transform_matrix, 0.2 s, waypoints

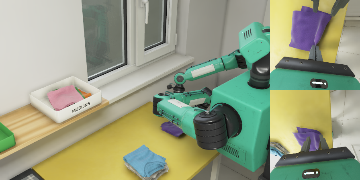R 602 -193 826, -21 32 -93, -2 -95 -32, 34. L 488 -180 804, 22 34 -92, 0 -94 -35, 2. Base. Camera -458 1077 1907, 65 -58 -49, -67 -75 0
right matrix: 0.978 -0.024 -0.205 0.602 0.043 -0.948 0.315 -0.193 -0.202 -0.317 -0.927 0.826; gripper: 0.034
left matrix: 0.977 0.000 0.215 0.488 -0.075 -0.938 0.339 -0.180 0.202 -0.347 -0.916 0.804; gripper: 0.002
base: 0.000 0.000 0.000

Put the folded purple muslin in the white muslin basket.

right matrix: 0.975 -0.084 -0.206 0.612 -0.026 -0.962 0.273 -0.201 -0.221 -0.261 -0.940 0.846
left gripper: 0.000
